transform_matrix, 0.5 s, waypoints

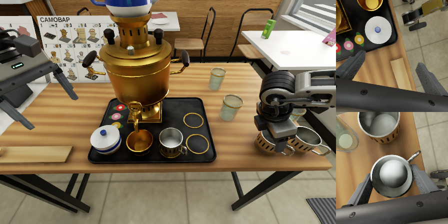R 383 -330 54, 0 -42 -91, -100 -1 0, 72. L 369 276 196, -13 -22 -97, -87 49 0, 100. Base. Head 0 46. Camera 121 0 441, 69 0 -72, 0 -100 0
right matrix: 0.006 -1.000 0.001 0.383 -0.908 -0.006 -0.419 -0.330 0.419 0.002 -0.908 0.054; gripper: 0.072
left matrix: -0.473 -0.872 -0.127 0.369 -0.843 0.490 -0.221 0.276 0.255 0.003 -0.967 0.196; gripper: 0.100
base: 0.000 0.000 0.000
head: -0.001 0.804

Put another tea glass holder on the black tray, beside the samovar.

right matrix: 0.098 -0.994 0.043 0.385 -0.902 -0.107 -0.417 -0.327 0.419 0.002 -0.908 0.079; gripper: 0.059
left matrix: -0.473 -0.873 -0.121 0.369 -0.844 0.488 -0.222 0.276 0.253 -0.003 -0.967 0.195
head: -0.008 0.802
